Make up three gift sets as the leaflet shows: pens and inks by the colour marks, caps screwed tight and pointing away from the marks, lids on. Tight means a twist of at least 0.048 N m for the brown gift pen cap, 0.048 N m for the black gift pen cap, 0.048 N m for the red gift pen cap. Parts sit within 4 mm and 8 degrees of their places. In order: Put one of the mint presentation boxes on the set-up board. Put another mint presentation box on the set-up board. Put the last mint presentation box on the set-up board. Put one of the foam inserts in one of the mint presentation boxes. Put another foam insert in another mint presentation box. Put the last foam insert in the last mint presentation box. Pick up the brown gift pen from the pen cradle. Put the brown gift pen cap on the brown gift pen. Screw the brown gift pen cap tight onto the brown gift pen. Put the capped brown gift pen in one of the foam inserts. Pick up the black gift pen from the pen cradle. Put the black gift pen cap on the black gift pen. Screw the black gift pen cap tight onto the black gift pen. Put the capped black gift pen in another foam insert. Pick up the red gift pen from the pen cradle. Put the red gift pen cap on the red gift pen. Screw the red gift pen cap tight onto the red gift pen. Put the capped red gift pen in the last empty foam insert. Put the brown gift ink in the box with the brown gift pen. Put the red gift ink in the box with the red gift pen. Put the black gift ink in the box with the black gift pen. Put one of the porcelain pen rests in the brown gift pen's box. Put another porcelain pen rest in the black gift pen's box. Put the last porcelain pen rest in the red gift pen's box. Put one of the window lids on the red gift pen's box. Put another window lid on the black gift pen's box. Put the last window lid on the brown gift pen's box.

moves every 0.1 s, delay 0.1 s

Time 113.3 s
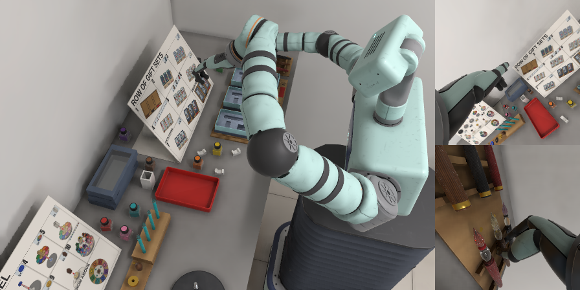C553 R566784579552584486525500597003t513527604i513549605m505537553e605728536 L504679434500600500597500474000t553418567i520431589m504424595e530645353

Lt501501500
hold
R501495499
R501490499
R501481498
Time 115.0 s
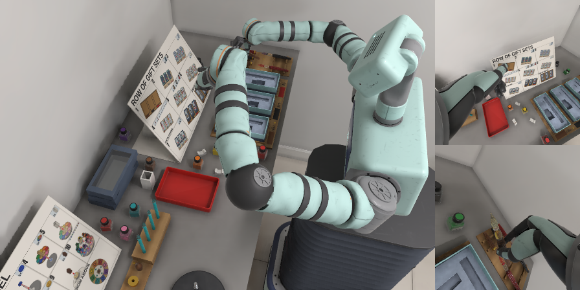C553 R528756562492599507491493599003t512527604i513549605m505537553e609720539 L504689443541578548591467476000t552419567i519446580m504444585e519663343

R460477472508479520500 L498505503516495486500
R463476471509478519500 L497504503515494487500
R465475469510477519500 L497503503515494487500
R468474467510477518500 L497502502514494487500
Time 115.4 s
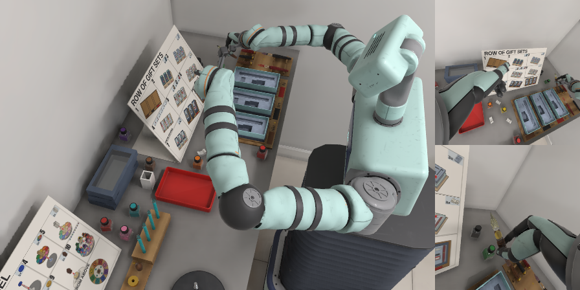C553 R512748552465593511468477592003t512527604i513549605m505537553e609722539 L503691446550558565586455475000t553419567i519446580m504444585e517670339

R470473465511477517500 L497501501514494488500
R472472463512476516500 L496501500514494488500
R474472462512476515500e493500499 L495501500514494488500
R477473460513476515500e492500499 L494501499513494488500
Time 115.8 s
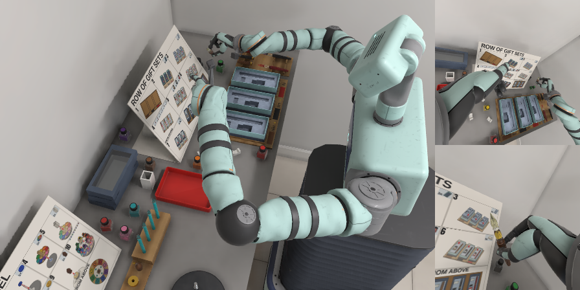C553 R497736537440579509448452571003t512527604i513549605m505537553e607724538 L502691447552532579578445472000t553419567i519446580m504444585e515678334

R480474460513476515500e492501498 L494500499513494489500
R483475459514476514500 L494500498513494489500
R486476458514476513500 L494500498513493489500
R488477456514476512500 L494500497513493489500
